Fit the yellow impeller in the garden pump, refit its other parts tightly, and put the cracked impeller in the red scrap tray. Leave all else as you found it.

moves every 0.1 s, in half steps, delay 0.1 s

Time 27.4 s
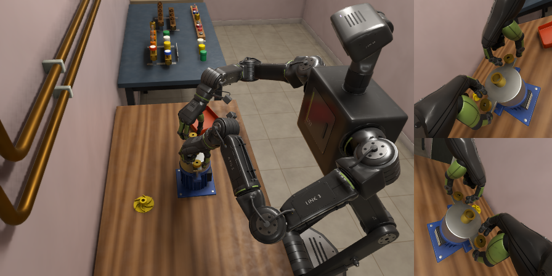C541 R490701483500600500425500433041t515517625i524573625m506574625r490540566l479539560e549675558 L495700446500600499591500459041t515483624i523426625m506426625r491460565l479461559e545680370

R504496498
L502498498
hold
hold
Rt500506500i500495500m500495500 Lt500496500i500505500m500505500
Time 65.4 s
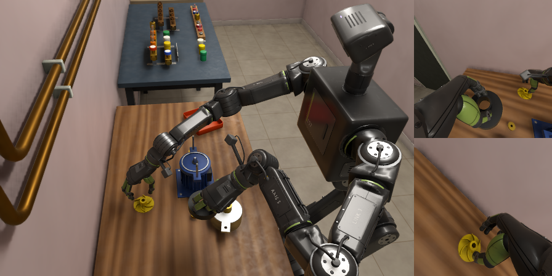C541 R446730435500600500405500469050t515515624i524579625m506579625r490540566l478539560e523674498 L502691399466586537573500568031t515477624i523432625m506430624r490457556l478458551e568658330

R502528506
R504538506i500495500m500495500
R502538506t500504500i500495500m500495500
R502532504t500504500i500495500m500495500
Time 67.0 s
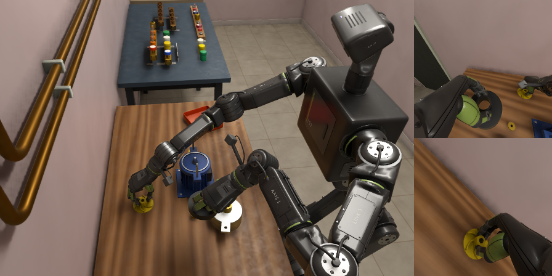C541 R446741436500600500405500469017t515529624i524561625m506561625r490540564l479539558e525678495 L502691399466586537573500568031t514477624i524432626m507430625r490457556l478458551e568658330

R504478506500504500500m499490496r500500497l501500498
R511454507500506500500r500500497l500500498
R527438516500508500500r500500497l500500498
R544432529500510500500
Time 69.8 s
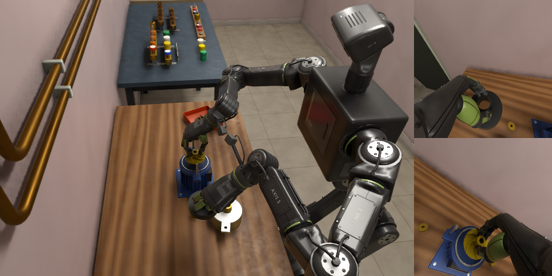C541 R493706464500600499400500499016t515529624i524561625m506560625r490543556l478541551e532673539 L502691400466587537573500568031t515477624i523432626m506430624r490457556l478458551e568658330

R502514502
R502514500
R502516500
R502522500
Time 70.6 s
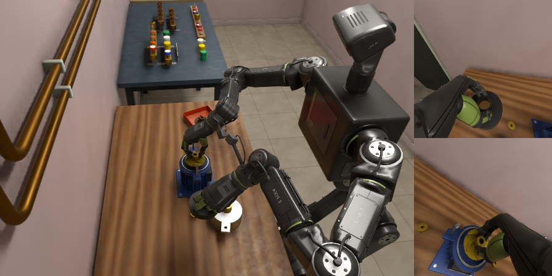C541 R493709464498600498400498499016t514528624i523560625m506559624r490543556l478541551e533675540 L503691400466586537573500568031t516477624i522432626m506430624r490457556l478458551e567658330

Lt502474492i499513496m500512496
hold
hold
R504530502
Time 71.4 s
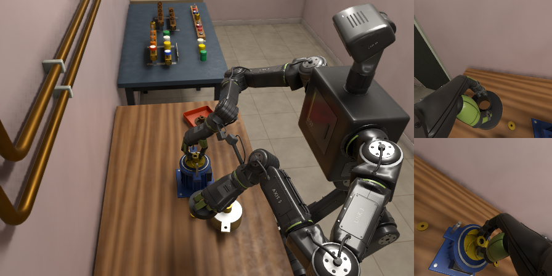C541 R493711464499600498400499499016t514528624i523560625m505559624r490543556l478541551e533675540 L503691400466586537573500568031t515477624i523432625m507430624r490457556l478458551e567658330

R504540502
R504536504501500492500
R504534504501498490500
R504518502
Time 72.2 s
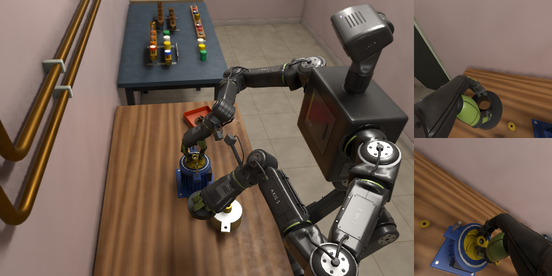C541 R493712464504600498400504499016t514528624i523560625m505559625r490543556l478541551e533675540 L502691399466587537573500568031t515477624i523432625m507430624r490457556l478458551e567658330

hold
hold
R504498502t502515496i499492498m500493497 Lt501474492
R504492502t500505499i500497499m500497499 L502498506
R504472504t500499500i500501500m500501500 L500494526
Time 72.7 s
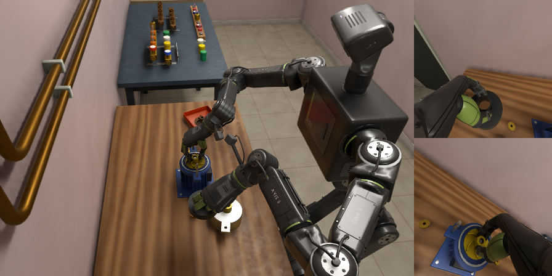C541 R493712464504600498400504499016t515529624i524560625m506560625r490543556l478541551e533675540 L502691399466587537573500568031t515477624i523432625m507430624r490457556l478458551e568658330

R505452508500502498500t500497500i499503500m500503500 L496490552
R502442528496510494500t500495500i499504500m500504500 L492484577498498500500e427498562
R500448552491518491500t500486500i500516500m500516500r500498504l500500503 L487482593
R498450568487524487500t500489500m500515500r500499503l500499503 L486482603498500498500
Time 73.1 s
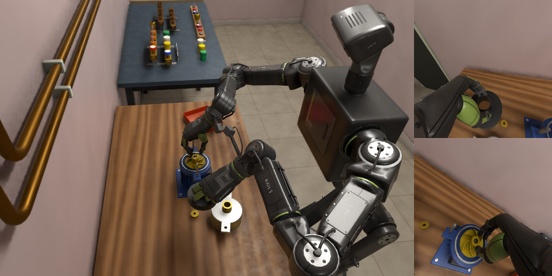C541 R493704466506600497400506502022t515526625i523563625m506563625r490543556l478541551e532671541 L501689409466587536573500568031t514477624i523432625m507430625r490457556l478458551e558658338

R498452576485526485500i500511500r500498507l501498506e528482550 L487482607e428496598
R500456578485526485500m501504500r500499504l500499504 L486480605e438492599
R502462578487526485500r500500504 L488480605t504474493e446486605
R500474578487528485500r500500502l500500502 L488482603498500500500e454472604
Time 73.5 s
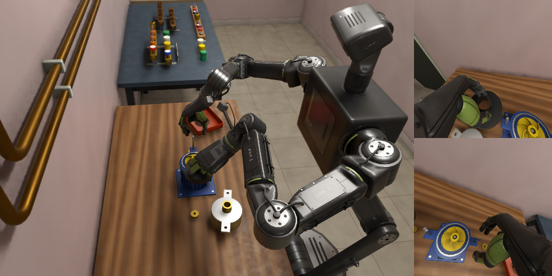C541 R493694482515598484403518519048t514515624i524578626m506578625r490541562l478540556e539667553 L497686432467587535573500569031t514477624i523432625m507430625r490457556l478458551e542657359

R500488580485528485500r500500502 L488492601e464466599
R501504582485526485500 L489518593e477490588
R501516582487526485500r500499501l501500501 L490544579e488516577
R502520574489524487500r500499501 L494566553e497532556
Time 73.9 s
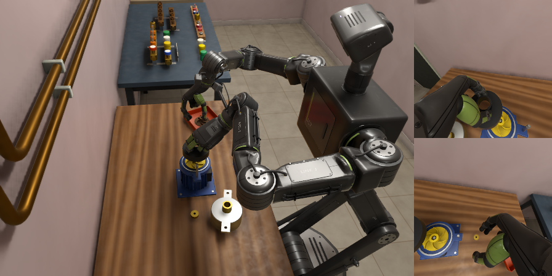C541 R493691500521593469412531536048t515515624i524578626m507578625r490541564l478540558e549663564 L494686455467588534573500569031t514477624i523432625m507430625r490457556l478458551e534653381

R501520564489522489500r500499501 L498576530
R502516552491518491500l500499501 L501568510500502500500
R501510538493512493500 L502550500
R502504520498506496500 L504524498
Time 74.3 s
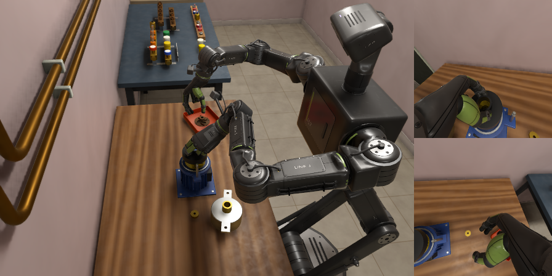C541 R493696514523588458422543546048t515515624i523578626m507578625r490540566l479539559e559661571 L493701464467588534573501568031t514477624i523432625m507430625r490457556l478458551e534660389

R502500506
L502498498
R504498498500500500500
hold
R502498498
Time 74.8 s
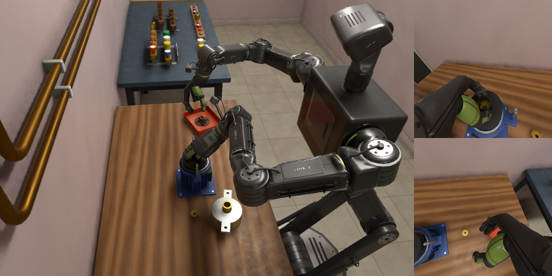C541 R493697517523587456424545548048t515515624i523578626m507578625r490540566l479539560e561660572 L493705464468588534573500568031t514477624i523432625m507430625r490457556l478458551e534662389

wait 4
R504496496 L504496496
hold
R502498496
hold
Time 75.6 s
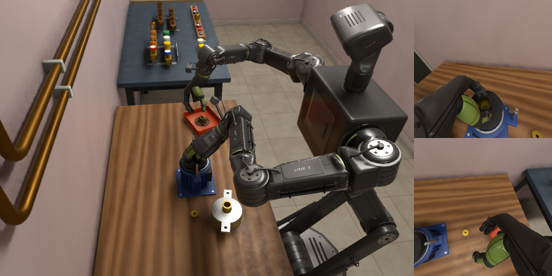C541 R493697517523587456424545548048t515515624i523578626m507578625r490540566l479539560e561660572 L493705463468588534573500568031t514477624i523432625m507430625r490457556l478458551e534662388

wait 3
Lt504474492
hold
hold
L502500498507500491500
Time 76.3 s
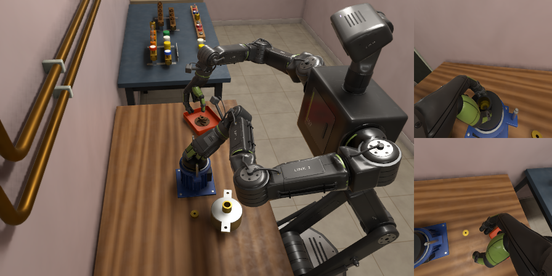C541 R493697516523587456424545548048t515515624i523578626m507578625r490540566l479539560e560660572 L493705463468588534573500568031t515477624i523432625m507430625r490457556l478458551e534662388

L500504498513500483500
L500506494511500487500
L500506494505500494500
L500504496
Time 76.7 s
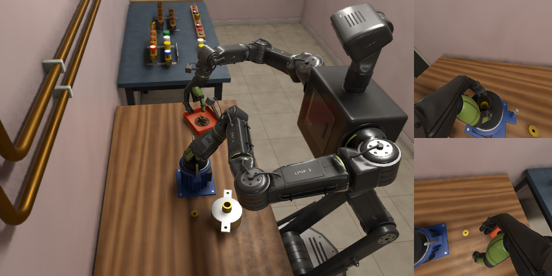C541 R493697516523587456424545548048t515515624i523578626m507578625r490540566l479539560e560660572 L493706463475588540573490568031t515477624i523432625m507430625r490457556l478458551e535664386

L498500494
L498498494498500502500
L500498496496500506500e498494504
L502502498493500511500e497492512
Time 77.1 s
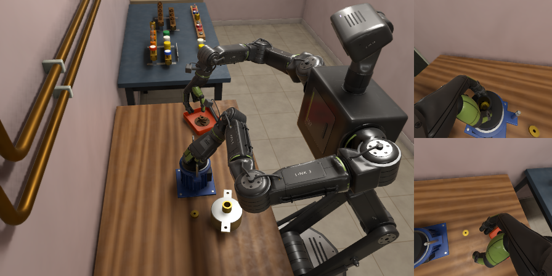C541 R493697517523587456424545548048t515515624i523578626m507578625r490540566l479539560e560660572 L492707463476588540573489568031t515477624i523432625m507430625r490457556l478458551e535665385

L504506502489498513500
R502498498 L506510502489498511500
L506512502493500509500
L504516500494500504500
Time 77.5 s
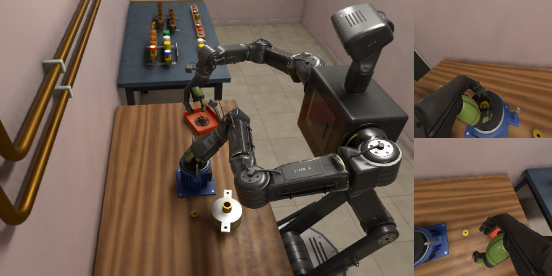C541 R493697517523587456424545548048t515515624i523578626m507578625r490540566l479539560e560660572 L493708463468588534573499568031t516478624i523433625m507431624r490457556l478458551e535664389

L504520500496500502500
L504524500496500502500t500474492i499512497
L504530500
hold
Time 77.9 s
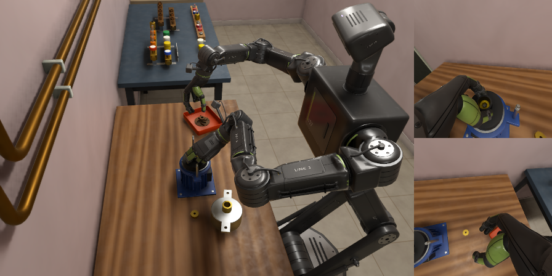C541 R493697516523587456424545548048t515515624i523578626m507578625r490540566l479539560e560660572 L493709463464588532573505568030t518477624i523432625m507431624r490457556l478458551e535665390

L502526500
L502514498501500492500
L500500498503500490500
L500500498
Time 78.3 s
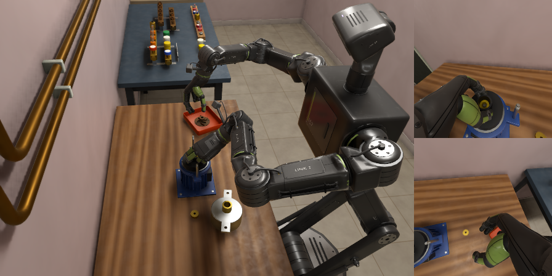C541 R493697516523587456424545548048t515515624i523578626m507578625r490540566l479539560e560660572 L493709463465588532573504568030t518477624i523432625m507431624r490457556l478458551e535665390

hold
Lt502474492i499513496m499511497
hold
hold
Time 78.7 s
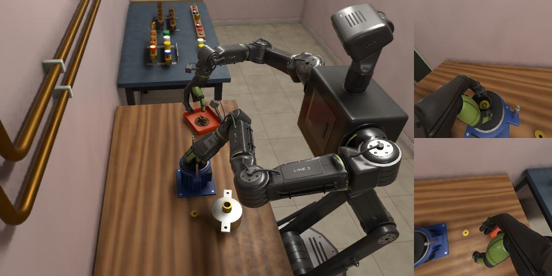C541 R493697516523587456424545548048t515515624i523578626m507578625r490540566l479539560e560660572 L493709463467589533573502569031t517477624i523433625m507431624r490457556l478458551e535665389

R515502483500506498500 Lt501480495i499509498m500508498
R529508466500514496500 L502500500t500493499i499503500m500503500
R540512453500518494500 Lt500501500i500499500m500499500
R546512448499520492500 L502496498t500503500i500497500m500497500
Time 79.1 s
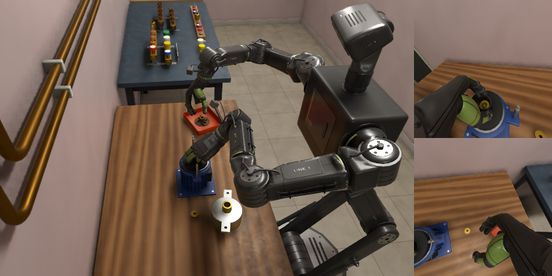C541 R496698513522586454428546551048t515515624i523578626m507578625r490540566l479539560e560661572 L493709463467589533573502569031t517478624i524432626m507431624r490457556l478458551e535665389

R548512444499522490500 L501476490502500498500t500504500i500495500m500495500e495480492
R549514442499522490500 L496454476504496494500t499507500i500490500m500490501r500502503l500501504
R551514442499522490500 L489454445507490487500i500492500m500494501r500501503l500501503
R551514440499524490500 L483470415509486481500t499502500r500502506l501502506
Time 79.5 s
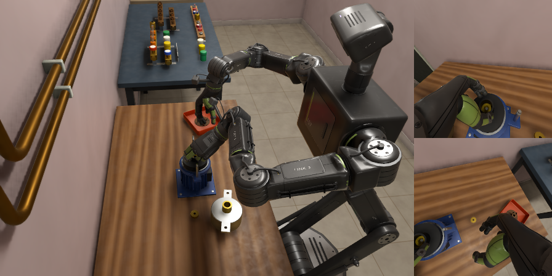C541 R505701501520584450440551562048t515515624i523578626m507578625r490540566l479539560e557665569 L492704461469589533572499569043t516483624i524426626m506425625r490457557l478459552e534661387

R547516438499524490500 L480478399510484479500r500501503l500501503e514490423
R543522438499524490500e467522467 L478478399510484477500t499499500l500500503e518486424
R535528437499524490500e463512465 L478478401510484477500r500500502l500500502e520488430
R529530437499524492500e459508461 L482482403510482477500e523492436
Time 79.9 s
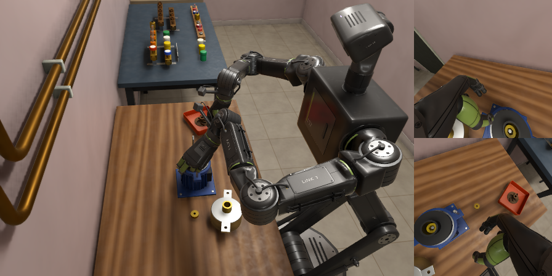C541 R515706488517583447456555571048t515515624i523578626m507578625r490540566l479539560e550670562 L488699441479590537562483576049t516486624i524421626m506422625r490459562l478460557e537659371

R521534436499524492500e458512455 L498498406512482475500r500500502e527500440
R517540436499524490500e460514451 L517516412512482473500r500500502l501500501
R513542437499524490500e466522449 L538538427512482475500
R511542437499524490500 L554556443510482475500r500500502l501500501
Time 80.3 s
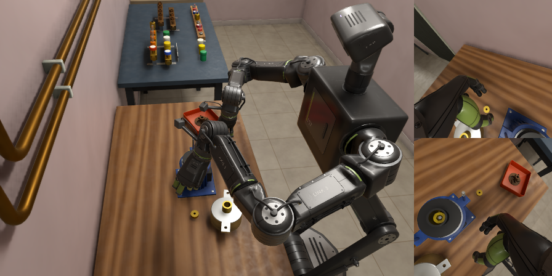C541 R520714474512582443473558577048t515515624i523578626m507578625r490540566l479539560e541673552 L488699421491590543547466581049t515485624i524421626m506422625r490459564l478461558e543659357

R511540437497524492500 L562564453510482475500r500501501
R511542439499522492500 L565566457510482477500
R509542439499522492500 L565566459508484477500
R509540439499522492500 L565564461508484477500
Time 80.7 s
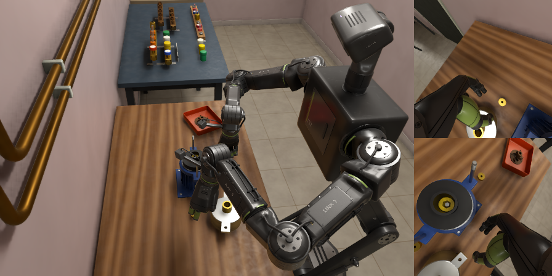C541 R522723460508581441491559580048t515515624i523578626m507578625r490540566l479539560e536680540 L500712410500587550528452583049t515485624i524421626m506422625r490460566l479461559e552667347

R509536443497522492500 L565564461510484477500
R508532449497518492500 L563564461510484479500
R507522457500512496500 L554554472509486481500
R503510462500508498500 L543542488507490485500e525510484
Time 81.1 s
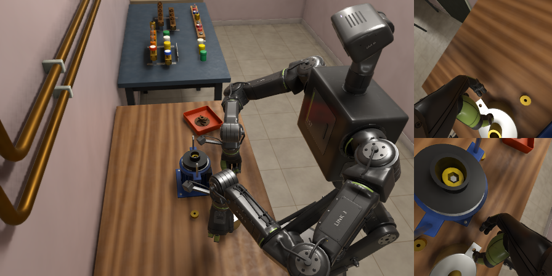C541 R523732447503580440508560580048t515515624i523578626m507578625r490540566l479539560e535687528 L514727402508582557509443582049t515485624i524421626m506422625r490460566l479461559e563674339

R501504466 L527524512503494490500
R500500472 L513506531
R499498486 L504500526
L503498510
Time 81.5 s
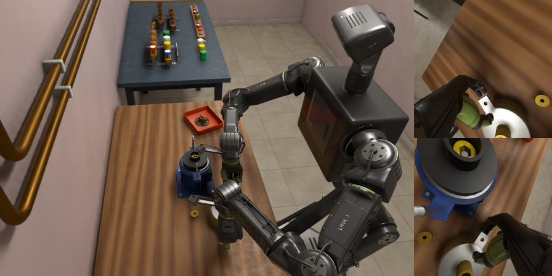C541 R523734439502580440511560579048t515515624i523578626m507578625r490540566l479539560e533689520 L521733403511579560500440580049t515485624i524421626m506422625r490460566l479461559e565676338

hold
hold
hold
L500498502
hold
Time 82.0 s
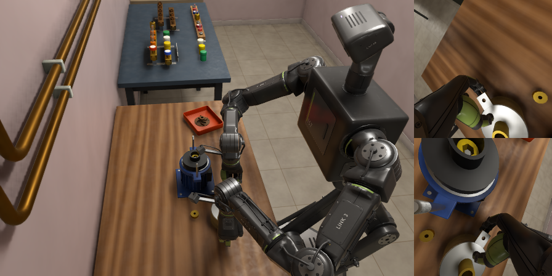C541 R523734439502580440511560579048t515515624i523578626m507578625r490540566l479539560e533689519 L521733404511580560500440580049t515485624i524421626m506422625r490460566l479461559e565677339

R500498504 L500498506
L500498506
R502498504
hold
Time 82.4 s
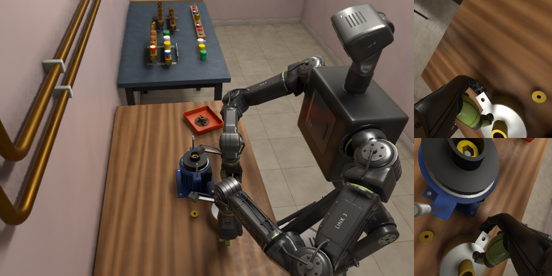C541 R523734439502580439511560579048t515515624i523578626m507578625r490540566l479539560e533689520 L521733405511580560500440580049t515485624i524421626m506422625r490460566l479461559e564677339

hold
hold
hold
hold
hold
hold
L502498500
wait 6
R502500498t500505500i500495500m500495500 L500500502t500495500i500505500m500505500
R502502498 L500502500
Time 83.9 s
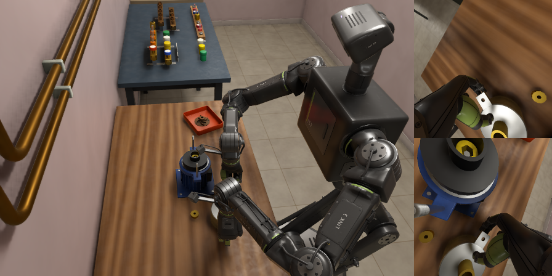C541 R523734439502580440511560579048t515515624i523578626m507578625r490540566l479539560e533689520 L521733405511580560500440580049t515485624i524421626m506422625r490460566l479461559e564677339

Rt500505500i500495500m500495500 L500500498t500495500i500505500m500505500
R502498504t500505500i500494500m500495500 Lt500495500i500506500m500505500
R502494506t500504500m500495500 L502492498t500496500m500505500
R502490506t500501500i500499500m500499500 L502488498t500496500m500503500
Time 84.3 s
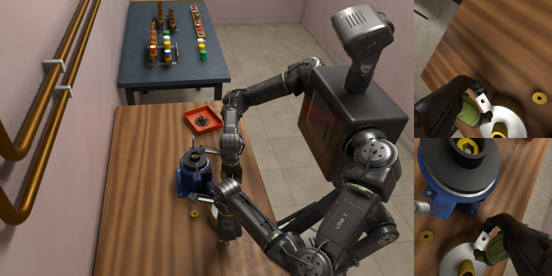C541 R523734439502580440511560579036t515521625i523572626m507572625r490540566l479539560e533689520 L520733404511580560500440580037t515480624i524428626m506428625r490460566l479461559e565677339

R500484504t501506499i500497499m500497499l500501499 L502484500t500496499i500503499m500502499
R500480502t501513497i499493498m500494498r500500497l501500497e488482501 L502480502t501489497i499507498m500505498r500499498l500500498
R502476502t502519495i499489498m499490497l501500497e484474501 L500476500t500499500i500501500m500501500r500499500l500501500
R502478502i499491498r500500497l501501497e486476501 L502476502r500500501l500500501
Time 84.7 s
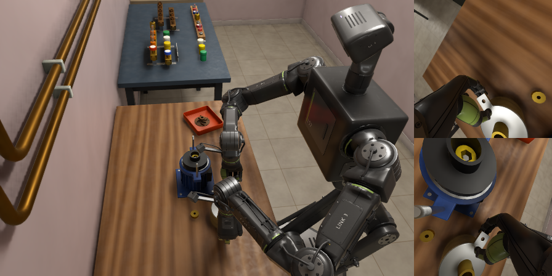C541 R523732440502580439511560579026t515528624i523569625m507569625r490540565l479539559e532688520 L520731404511580560500440580027t516473623i524432625m507431625r490460565l479461559e565676338

R502484500t499490502i501503501m500503501r500500502l500500502 L502484502l500500501
Rt499487503i501504501r500500502l500500502
Rt499485503i501505501m500504501
Rt500495501m500501500r500500502l500500501 Li500502499m499502499
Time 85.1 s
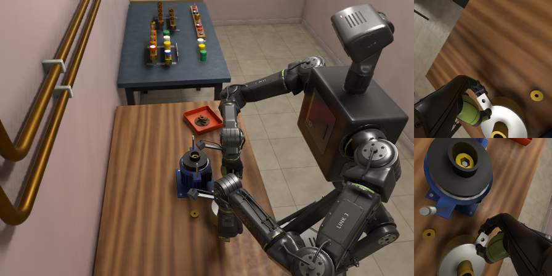C541 R523729440502579439511560579026t515528624i524569626m506569625r490540565l479539558e530685521 L520728404511579560500440580030t515475624i524430626m507430626r490460566l479461560e564675338

Rt500501500 Li500503499m499503499
hold
Ri499498500m500498500
Li499502500m500502499
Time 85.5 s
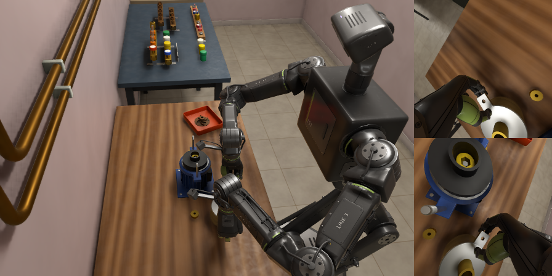C541 R523729439502579439511560579032t515524624i524572626m506571626r490540566l479539559e530685521 L520728404511579560500440580029t515475624i524431625m506431626r490460566l478461560e564675338

R502494502i499497499m500497499 L502494502
R502476502i500496499e488478501 L502476502
R502452502i500496499m500497499e476454502 L502454502
R502432504e468434501 L502434500
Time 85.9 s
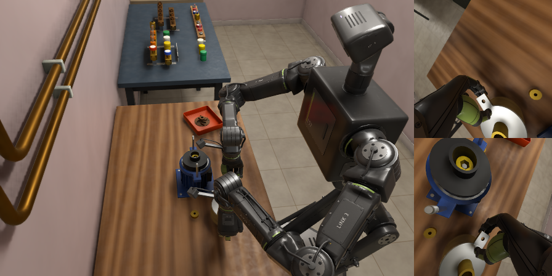C541 R523726440502579439511560579031t515525624i524570626m506570626r490540566l479539559e529683521 L520725404511579560500440580029t515475624i523431626m506431625r490460566l478461560e564674338

R502420504i500497499m500497499e470430498 L502422502m501502499
R502412502i500497499e472422498 L502414502e484458497
R502412502e476414498 L502414502i500502499e481438493
R502412502e480418498 L502414500m500502499e485428491
